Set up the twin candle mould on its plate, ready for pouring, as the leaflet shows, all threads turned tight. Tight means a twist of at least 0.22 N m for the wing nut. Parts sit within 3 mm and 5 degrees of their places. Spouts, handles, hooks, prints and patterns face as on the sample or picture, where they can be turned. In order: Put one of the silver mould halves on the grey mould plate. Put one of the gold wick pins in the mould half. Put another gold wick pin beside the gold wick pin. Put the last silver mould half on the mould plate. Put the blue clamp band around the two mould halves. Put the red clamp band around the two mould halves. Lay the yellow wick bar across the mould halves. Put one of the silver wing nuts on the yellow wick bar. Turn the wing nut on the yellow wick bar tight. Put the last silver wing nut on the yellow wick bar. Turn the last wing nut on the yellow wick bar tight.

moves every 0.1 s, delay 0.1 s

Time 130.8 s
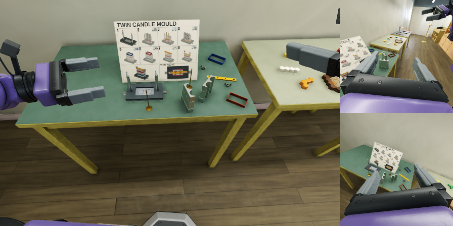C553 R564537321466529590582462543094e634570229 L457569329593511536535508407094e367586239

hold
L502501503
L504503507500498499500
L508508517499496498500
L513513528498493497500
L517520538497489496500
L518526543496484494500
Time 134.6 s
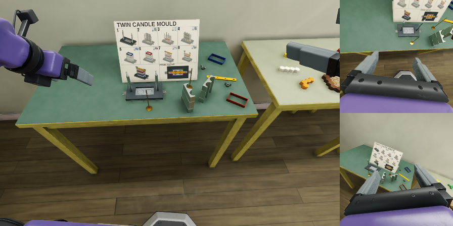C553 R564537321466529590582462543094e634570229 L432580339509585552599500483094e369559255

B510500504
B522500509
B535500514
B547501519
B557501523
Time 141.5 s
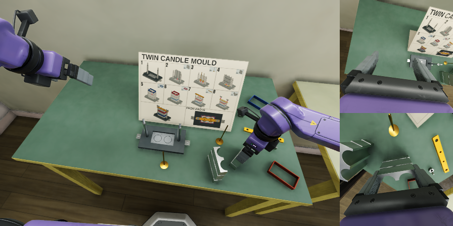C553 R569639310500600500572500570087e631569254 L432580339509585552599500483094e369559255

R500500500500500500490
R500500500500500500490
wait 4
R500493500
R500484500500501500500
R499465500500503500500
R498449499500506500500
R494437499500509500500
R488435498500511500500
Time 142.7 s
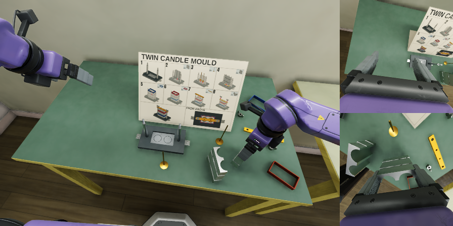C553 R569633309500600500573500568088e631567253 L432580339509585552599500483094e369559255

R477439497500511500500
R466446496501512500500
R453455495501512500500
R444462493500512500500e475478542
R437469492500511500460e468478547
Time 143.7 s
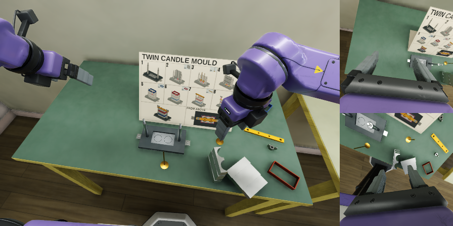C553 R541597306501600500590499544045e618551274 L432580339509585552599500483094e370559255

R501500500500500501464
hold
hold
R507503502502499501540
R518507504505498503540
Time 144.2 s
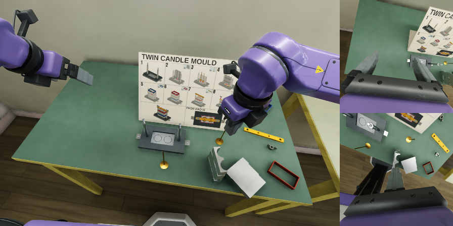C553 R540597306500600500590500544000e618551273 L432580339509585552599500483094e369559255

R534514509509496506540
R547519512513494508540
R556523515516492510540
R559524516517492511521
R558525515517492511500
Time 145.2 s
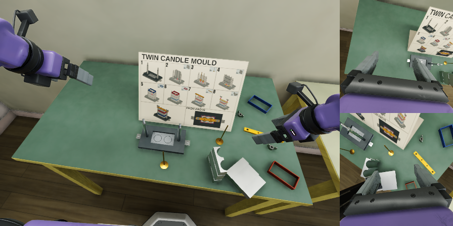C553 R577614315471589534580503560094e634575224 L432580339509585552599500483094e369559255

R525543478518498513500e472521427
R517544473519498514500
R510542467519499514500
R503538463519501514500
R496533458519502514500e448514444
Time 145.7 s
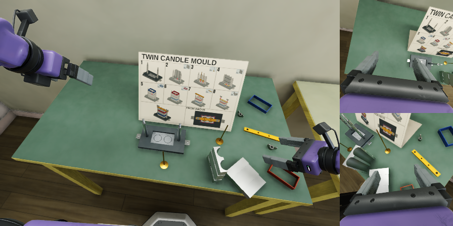C553 R587632306453570554577502564094e622585193 L432579339509585552599500483094e369559255

R489527456519503513500e448503450
R484521455518503512500e458485460
R481516456517504511500e473470473
R482512461515504510500e489463485
R486509468512504508500e497468493
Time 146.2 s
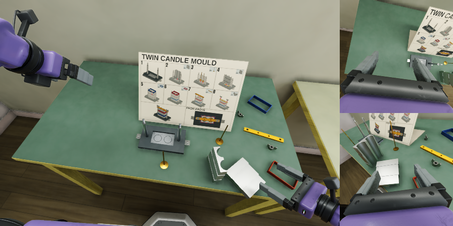C553 R583643288445543571579500561094e603585173 L432580339509585552599500483094e369559255

R491506478509503505500e501480499
R494504486506502503500e500491500
Re501495500
R498500497
hold
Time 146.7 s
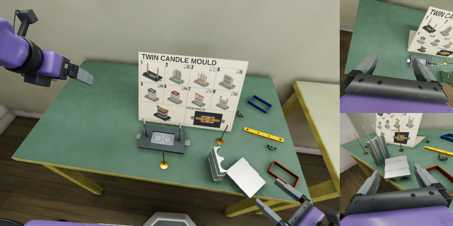C553 R578646278445529579582499557094e601576171 L432579339509585552599500483094e369559255

hold
hold
R498504502
R496508505500499501500
R494513508
R493516510500499502500
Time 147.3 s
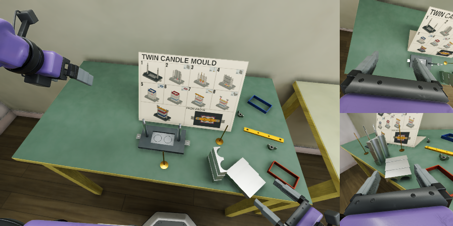C553 R578647279445529579582499558094e602577172 L432580339509585552599500483094e369559255

R492516510
R492516510
R493514509
R494513508
R496510506
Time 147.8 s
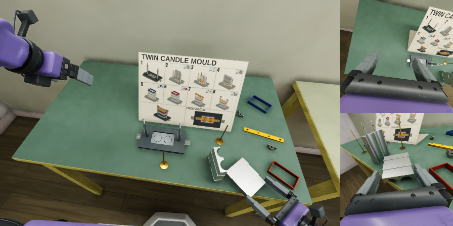C553 R575654283444527578581501558094e605585175 L432580339509585552599500483094e369559255

R497507504
R498504502
hold
hold
R500500500500500500460
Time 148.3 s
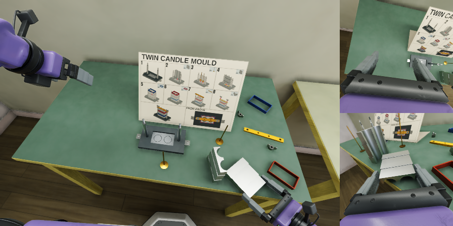C553 R573657285444527578581501558094e606589176 L432580339509585552599500483094e369559255

R500500500500500500460
R500500500500500500460
R500500500500500500490
R500500500500500500490
R500500500500500500490
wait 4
R500495500
R501489502e504491501
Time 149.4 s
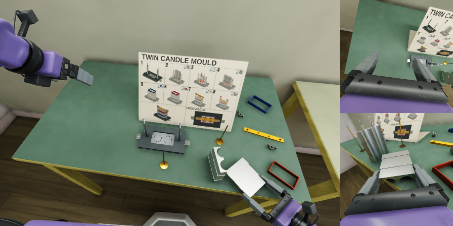C553 R573657285444528578581500558088e606589176 L432580339509585552599500483094e369559255

R504480508499498499500
R508472516498496499500
R515468529495493497500e529480523
R520465540492491496500e534484534
R525465549490489494500e537488542
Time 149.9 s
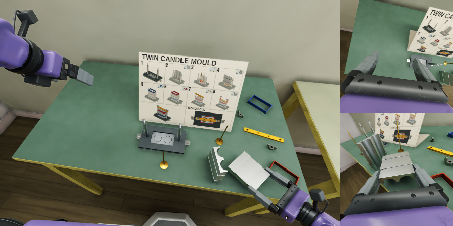C553 R577648291441533573578501562088e612582180 L432580339509585552599500483094e369559255

R527465553490488493500
R529466554490488492500
R528465555490488492500
R527465554491489492500
R524464552491490491500
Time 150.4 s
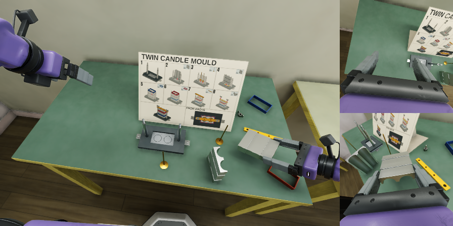C553 R587636310434550556567504574088e628575202 L432579339509585552599500483094e369559255

R518465546491493491500
R511464540491496490500
R500465531491501489500
R491464523491506489500
R480465514491510489500
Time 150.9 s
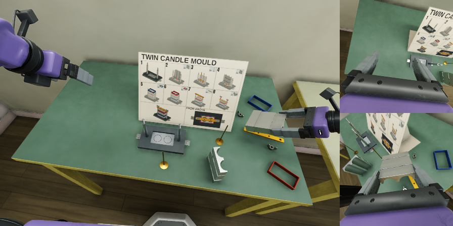C553 R594620330440569540561507579088e634573223 L432579339509585552599500483094e369559255

R473465508491513489500
R468465504490515489500
R467464503489516489500
R467464503488517490500
R467465502488517491500
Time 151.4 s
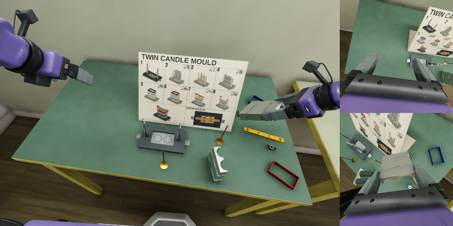C553 R582606333461584537576506564088e634572233 L432579339509585552599500483094e369559255

R466465502487517492500
R465466500486516492500
R463469497486516492500
R461475493485516492500e479480552
R458483487485516493500
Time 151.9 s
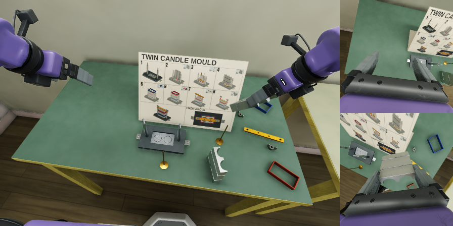C553 R568593333482595526590506543088e630565254 L432579339509585552599500483094e369559255

R455489482484515493500
R452497476484515494500
R450503472484515493500
R448508470484515494500
R447511471484514495500
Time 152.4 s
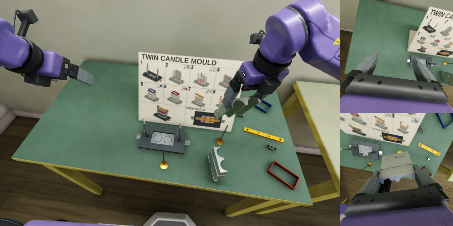C553 R551590326494600507598504522088e619557273 L432580339509585552599500483094e369559255

R446515476484513496500
R444518483486512497500
R442523492488511498500e456516538
R440526499490510500500
R439530507492509500500
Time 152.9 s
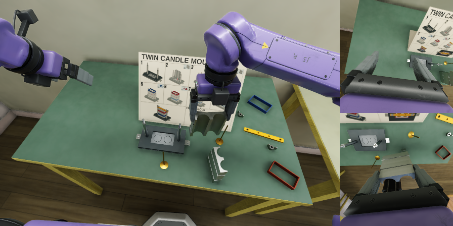C553 R526598317500599485600500501088e603557290 L432579339509585552599500483094e369559255

R439533512493508501500
R442536514494507501500
R447539513495507501500
R456542512496505501500
R464544510498504501500
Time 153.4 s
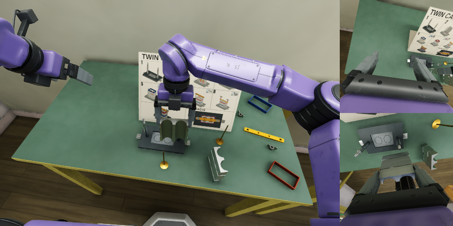C553 R501613321498597475599499489088e581567301 L432579339509585552599500483094e369559255

R474542507499503501500
R483537505499502501500
R490528503
R495519503
hold
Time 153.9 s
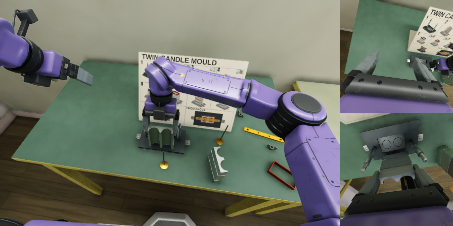C553 R492628324496596473599500486088e571577304 L432579339509585552599500483094e369559255

hold
R500499500
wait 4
R501499502500501500500
R501500506501501500500
R502501514502501500500
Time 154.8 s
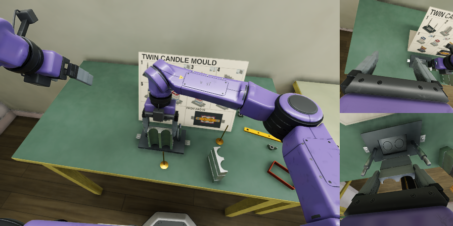C553 R491631325496596473599500485088e570578304 L432579339509585552599500483094e369559255

R503502520503501500500
R504502524504501500500
R504503524504501500500
R503505519
R502506513502500499500
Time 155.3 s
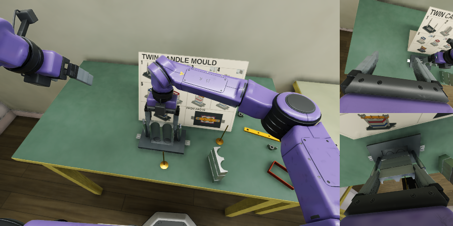C553 R493632333496597477599501484088e568577304 L432579339509585552599500483094e369559255

R501506507
R501505505
R501504503
R501502503
R500501502
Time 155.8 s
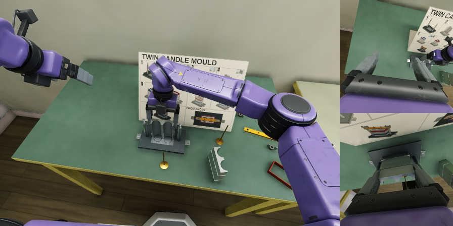C553 R493635336497598478599500484088e567578304 L432579339509585552599500483094e369559255

R500500501
R500500500501500500500
hold
hold
hold
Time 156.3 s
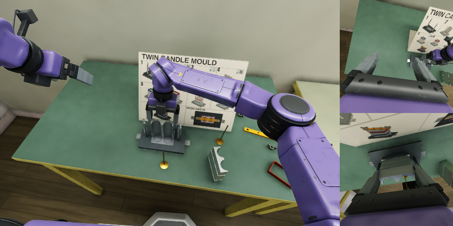C553 R493636337496598478599500484088e566578304 L432579339509585552599500483094e369559255

R500500500501500500510
hold
hold
R501500500500500500500
hold
R501496501
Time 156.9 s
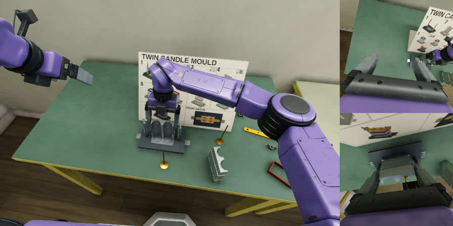C553 R493636337496598479599500484094e566579304 L432579339509585552599500483094e369559255

R500490501
R500480502
R500472502
R501467501501500500500
R501467498503499500460
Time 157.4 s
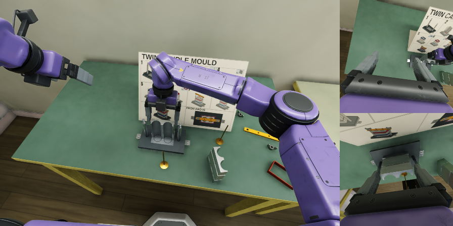C553 R493632337496598479599500484094e566576304 L432579339509585552599500483094e369559255

R502471490508496499460
R502476480514492498460
R503483471518490498467
R503488465520489498500e524493496
R503493463521489499500
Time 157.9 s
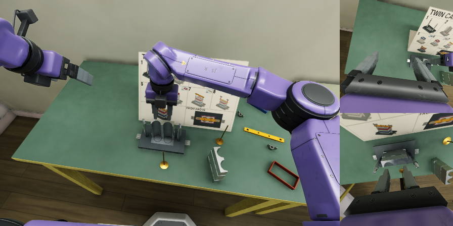C553 R494619332499600492600500491028e572568304 L432579339509585552599500483094e369559255

R502498462521489499500
R501502461521489500500
R501504461520489501500
R501506463519489502500
R501507466518490502500
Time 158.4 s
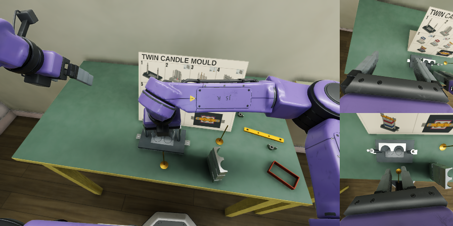C553 R495618317498597523600500507028e579567302 L432580339509585552599500483094e369559255

R500508471515492502500
R500508476512493502500
R499506483508495501500
R500504489506497501500
R500502494
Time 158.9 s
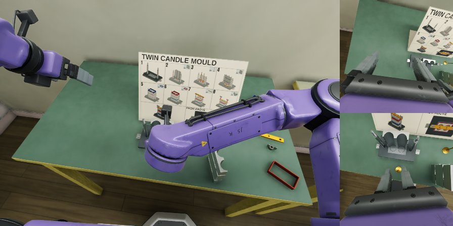C553 R495621305491590543598500519028e581565302 L432580339509585552599500483094e369559255

hold
hold
hold
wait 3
R500503502
R500508503
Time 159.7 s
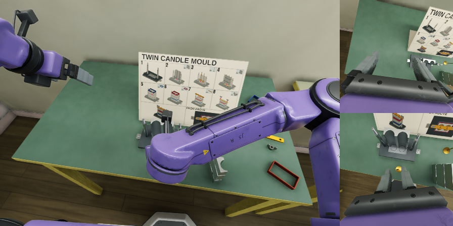C553 R495622303491589545598500520028e580565302 L432580339509585552599500483094e369559255

R499513504
R499516504
R499517504
R500516503
R500513502
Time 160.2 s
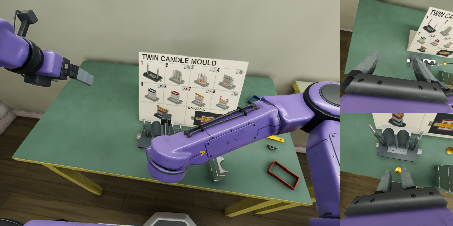C553 R494628305491589545598500520028e580568302 L432580339509585552599500483094e369559255

R500509501
hold
hold
hold
R500500499500499500472
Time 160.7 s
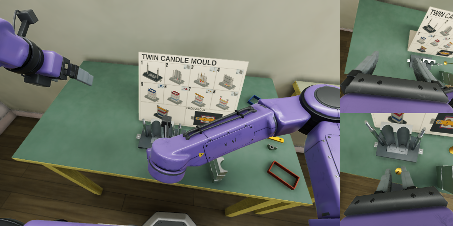C553 R494631305491589545598500520028e580570302 L432580339509585552599500483094e369559255

hold
hold
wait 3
R500495502
R498489506
R495480517
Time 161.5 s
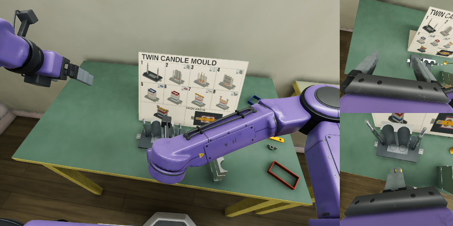C553 R494630305490589545598500521002e580570302 L432580339509585552599500483094e369559255

R490475528500499500500
R487477538500498500500
R484484544500497500500
R485493543501497500500
R486500538501497500500
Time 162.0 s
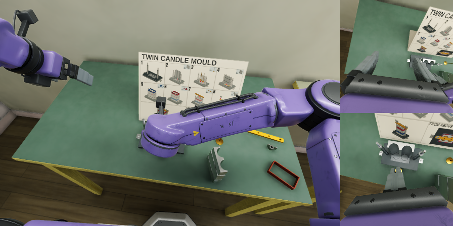C553 R490622317490589545598500522002e579566302 L432580339509585552599500483094e369559255

R490504527
R494505518
R497504509
hold
hold
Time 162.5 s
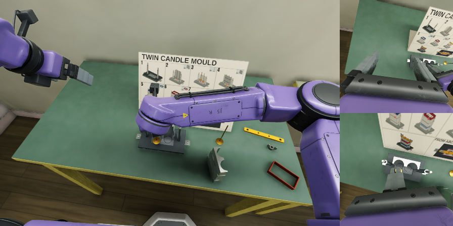C553 R486623328489589545597500525002e576568303 L432580339509585552599500483094e369559255

hold
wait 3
R500500502
R501501504
R501504509
R502506512
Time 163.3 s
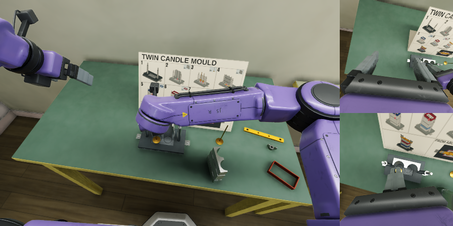C553 R486623329489589545597500525002e576568303 L432580339509585552599500483094e369559255

R502508513
R502508511
R501509507
R501508504
R501507501
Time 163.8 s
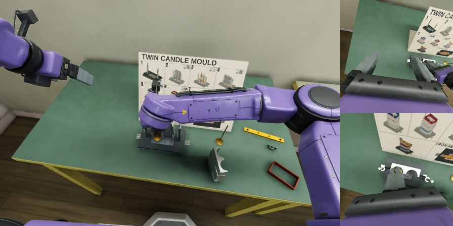C553 R487627334489589545597500525002e576570303 L432580339509585552599500483094e369559255

R500505500
R500503500
hold
hold
hold
R500500500500500500522
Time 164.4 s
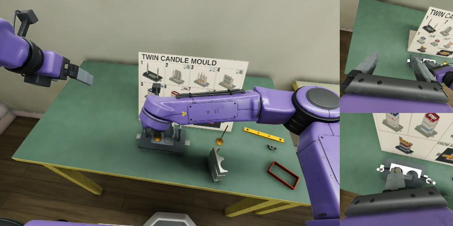C553 R487629334489589545597500525002e576571303 L432580339509585552599500483094e369559255

hold
hold
hold
R501497499
R501492498
R503483496
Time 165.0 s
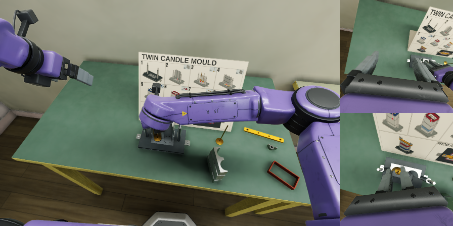C553 R487629334489589545597500525024e576571303 L432580339509585552599500483094e369559255

R505474493500499500500
R517471493500498500504
R534473494500495501500
R552481496500493500500e556498480
R564487497501492501500e569503470
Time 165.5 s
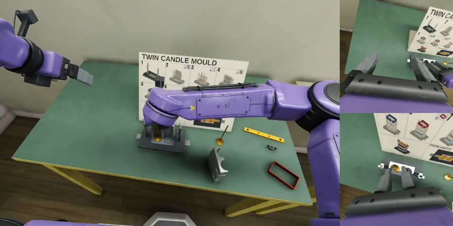C553 R492619332488589545596500527028e583566301 L432580339509585552599500483094e369559255

R570492497501491500500
R572496497501491500500
R572500497501491500500
R572505497500491500500
R571509497500491500500
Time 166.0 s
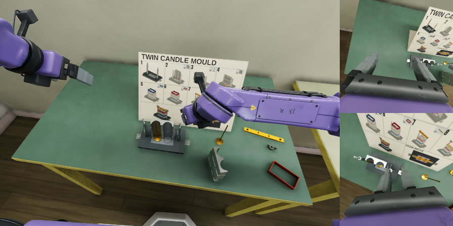C553 R519615331481588544592500539028e611568285 L432579339509585552599500483094e369559255

R568512497500492500500
R561513497501493500500
R551512497501494500500
R539510498501495500500
R526507499500496500500
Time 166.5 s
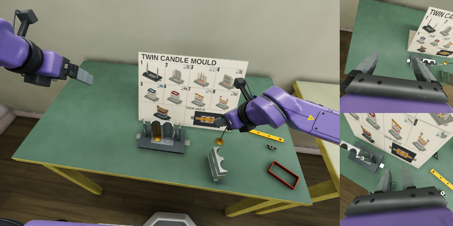C553 R546620329475587543587500549028e629571259 L432579339509585552599500483094e369559255

R515505499
R507502500
R503501500
hold
hold
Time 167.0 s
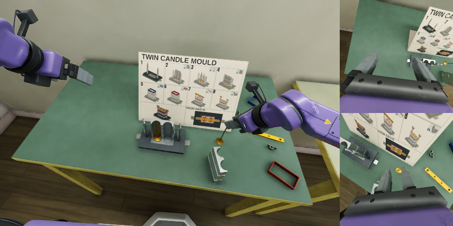C553 R554622329474587542585500553028e632572251 L432579339509585552599500483094e369559255

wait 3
R499503501
R498508503
R497513504
R498516505
R498517503
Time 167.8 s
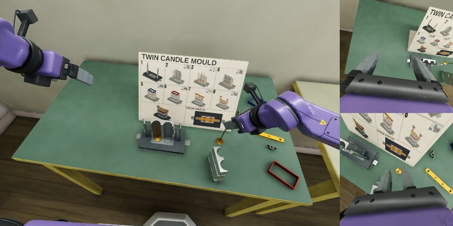C553 R553624330474587542585500552028e631573252 L432579339509585552599500483094e369559255

R498516502
R499513501
R499509501
hold
hold
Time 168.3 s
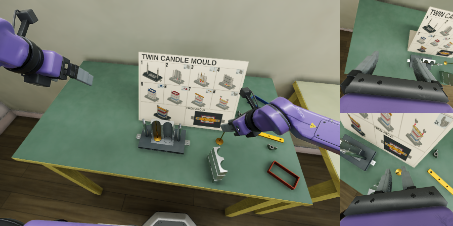C553 R553630331474587542585500552028e631574254 L432579339509585552599500483094e369559255

hold
R500500500500500500472
hold
hold
hold
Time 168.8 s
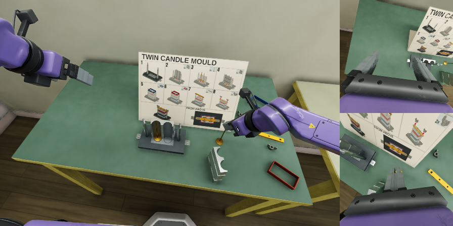C553 R553630331474587542585500552003e631574254 L432579339509585552599500483094e369559255

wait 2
R498496499
R493491497
R480486494500499500500
R465483490500498500500e491500524 Le500500500
R449483486500497500500
R440485484500497500500
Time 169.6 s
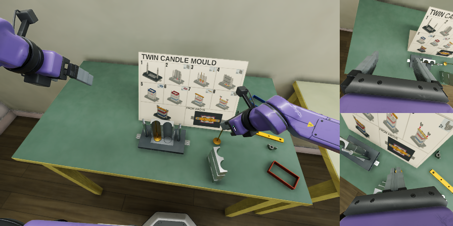C553 R547627329474587542585500553003e629573258 L432579339509585552599500483094e369559255

R434487482500497500500
R433489482500497500500
R434490484500497500500
R436492488500497500500e454496551
R441496495500497501500
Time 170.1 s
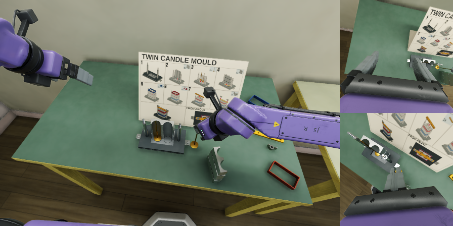C553 R521621322473587540582500557003e617571279 L432579339509585552599500483094e369559255

R447500503500497501500
R458504511500497501500
R468506515
R479507515501498500500
R487505512
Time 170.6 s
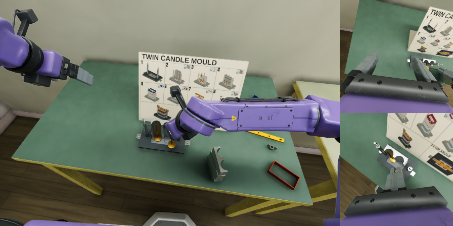C553 R500621324471587539580500560003e600571294 L432579339509585552599500483094e369559255

R494503508
hold
hold
hold
hold
hold
